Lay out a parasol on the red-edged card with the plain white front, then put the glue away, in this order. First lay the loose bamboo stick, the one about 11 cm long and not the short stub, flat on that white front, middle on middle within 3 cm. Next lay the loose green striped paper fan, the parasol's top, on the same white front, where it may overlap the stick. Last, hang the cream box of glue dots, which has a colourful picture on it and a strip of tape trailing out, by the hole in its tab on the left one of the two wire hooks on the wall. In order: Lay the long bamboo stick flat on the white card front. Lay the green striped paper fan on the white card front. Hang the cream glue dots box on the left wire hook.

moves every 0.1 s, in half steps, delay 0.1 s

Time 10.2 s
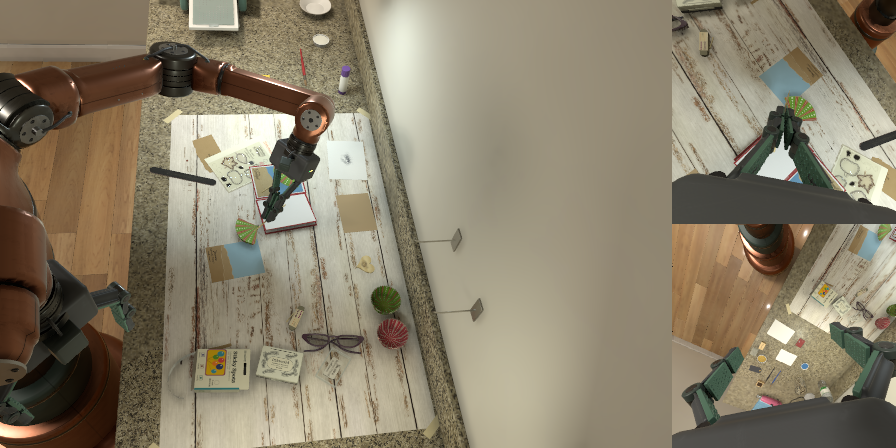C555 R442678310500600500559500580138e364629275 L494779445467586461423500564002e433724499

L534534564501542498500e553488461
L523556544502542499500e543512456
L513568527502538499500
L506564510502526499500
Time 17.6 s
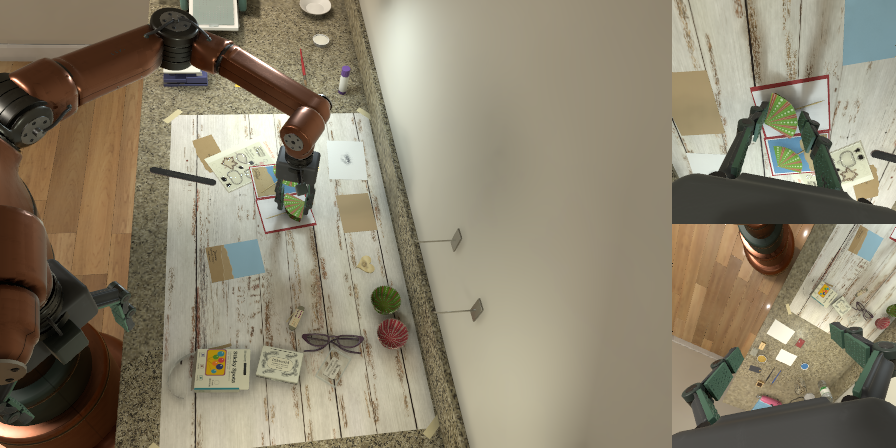C555 R442678310500600500559500581138e364629275 L507791460499600500401499512053e434708503

hold
L498502499
hold
hold
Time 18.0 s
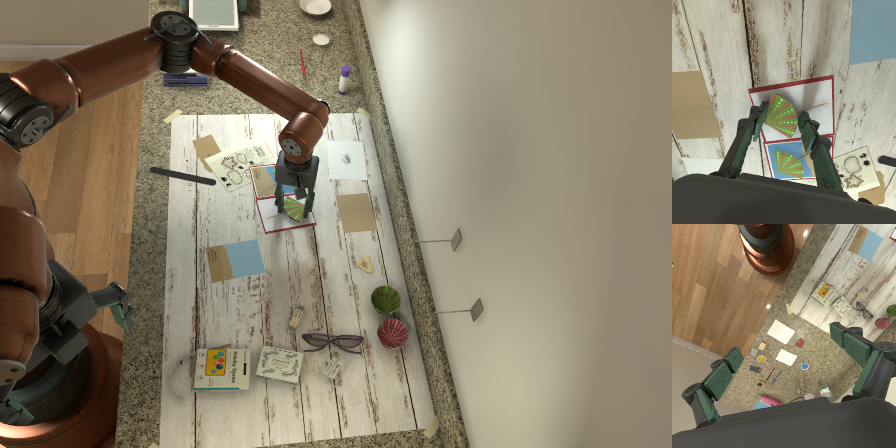C555 R442678310500600500559500580138e364629275 L507794460500600500401500512053e434710503

L498498499499500502511
hold
hold
L500500500
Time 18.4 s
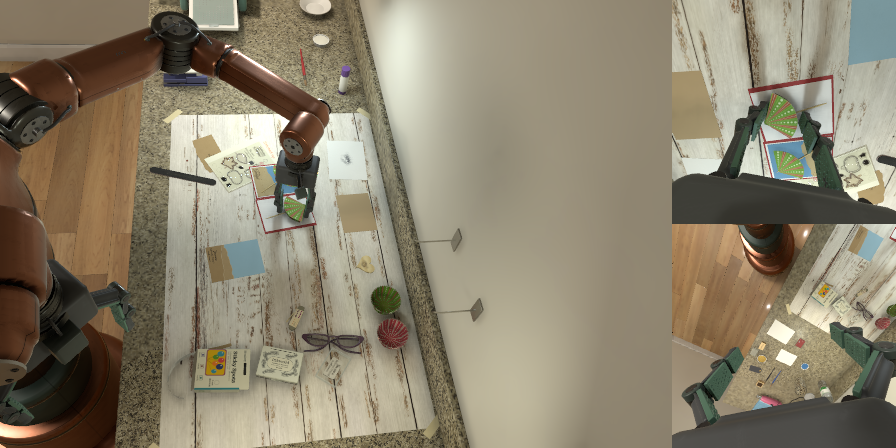C555 R442678310500600500559500580138e364629275 L507794460500600500401500512061e434710503

hold
hold
hold
hold
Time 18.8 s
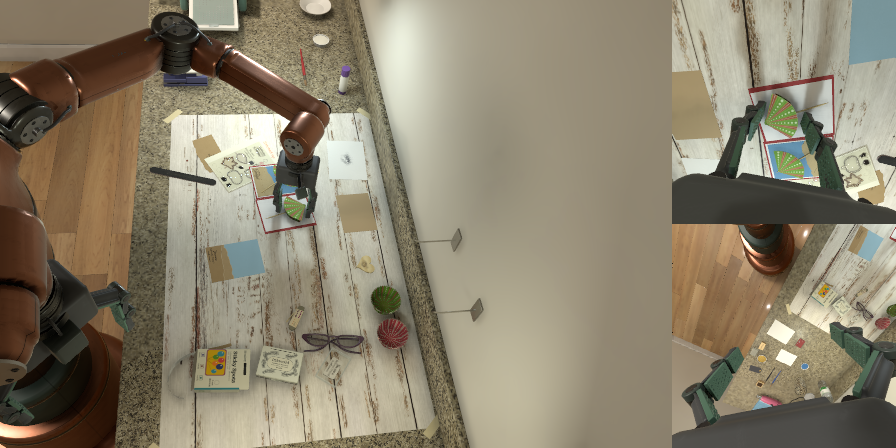C555 R442678310500600500559500580138e364629275 L507794460499600500401499512064e434710503

hold
L498482499
L499462498
L496432486501504498500
L492414469500510500504
L482422437500522500500e512468495
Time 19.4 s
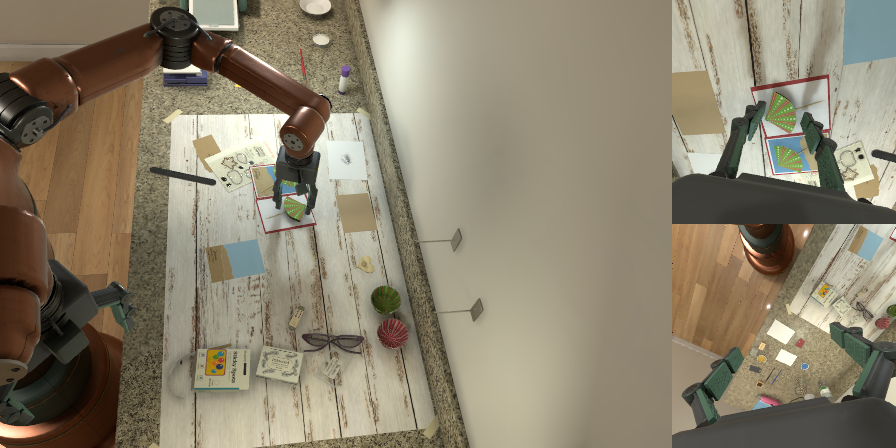C555 R442678310500600500559500580138e364629275 L507788459500600500401500513064e434706503

L475446412500534500509
L470476392500540500500
L470492386500544500506
L468500383499544502500
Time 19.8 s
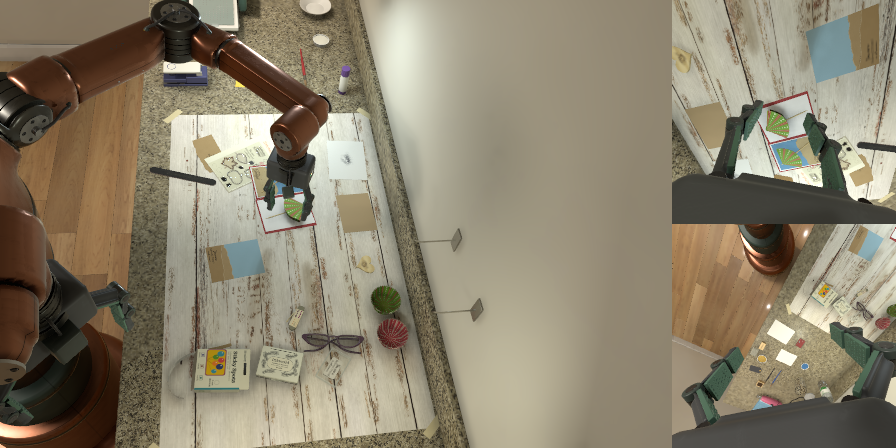C555 R442678310500600500559500580138e364629275 L503777445501600500405500531073e437702501

L468502383499544502507
L468502383498542501500
L468502383498542499507e547550443
L466502383498544499500e546554438
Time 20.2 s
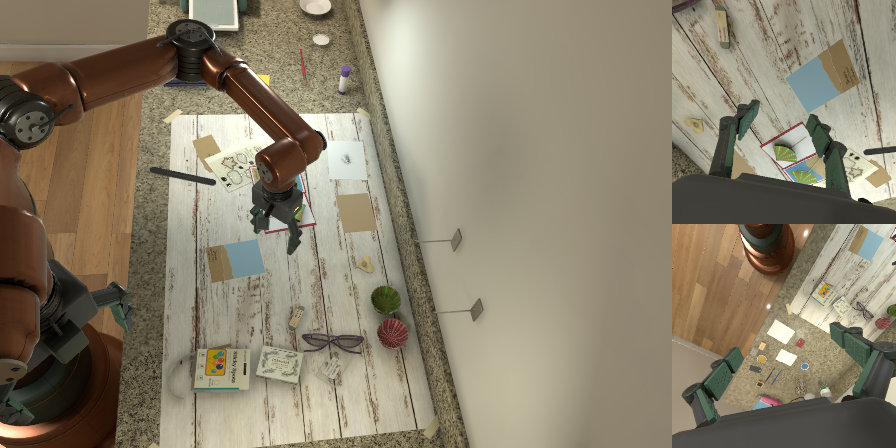C555 R442678310500600500559500581138e364629275 L497777423500600501417499556084e446708493

L466502383500544500506e549552429
L468502383500544500500e548548424
L468500383498542499507e546544417
L466502383498542501500
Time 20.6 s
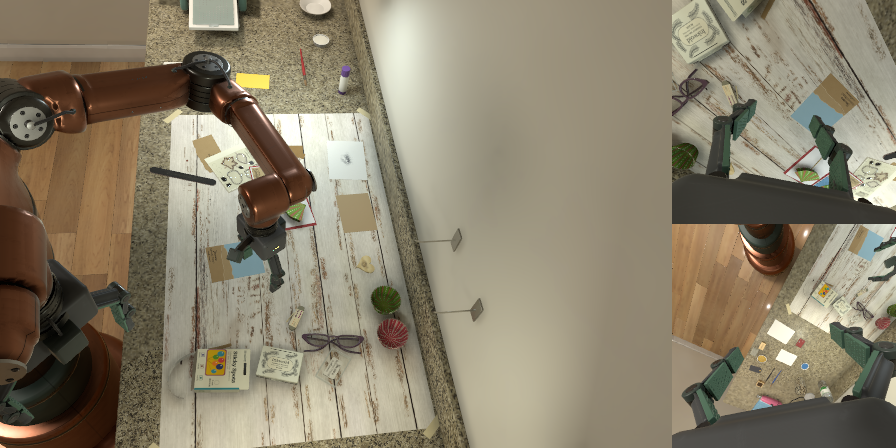C555 R442678310500600500559500580138e364629275 L490778402500600501436500577093e454717480

L466502383498542501507
L466502383500544500500
L468502383500544500500
L468502383498544499500e538504401
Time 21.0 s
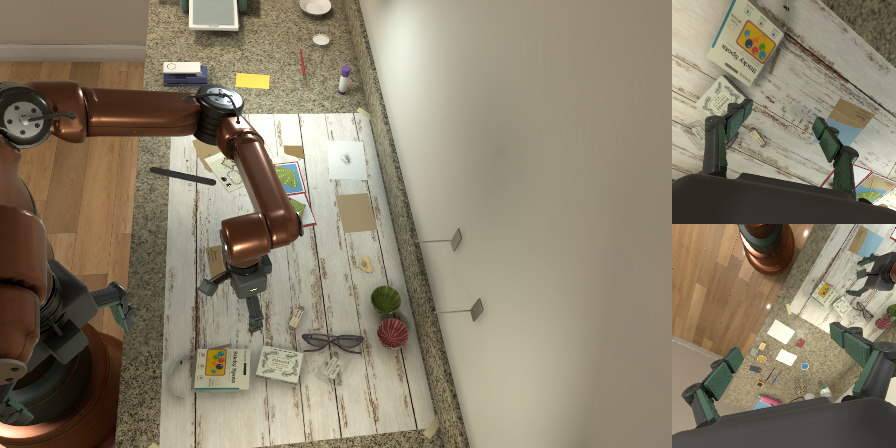C555 R442678310500600500559500580138e364629275 L484778380500600500460499591103e462724463

L470502386498542499500e533498403
L471500396498538499500
L473502410498532499500
L483500443498520499500
